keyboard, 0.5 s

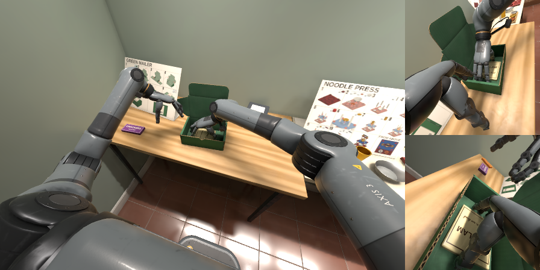R 5 537 490, -1 100 -1, -96 -1 29, 96, tips 17 -19 119, 30 111 122, 6 113 121, -19 113 118. L -157 418 506, 11 97 -22, -89 -1 -46, 96, tips 17 13 122, 29 -104 124, 6 -107 124, -18 -107 121. Head 18 47. Camera 1354, 0 73 68, 100 0 0

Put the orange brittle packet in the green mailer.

R> r64 s2 thumb -1 0 0 L> a57 f7 w13 q16 j2 x14 thumb 0 -10 2 index -1 8 2 middle 0 11 0 ring 1 9 0
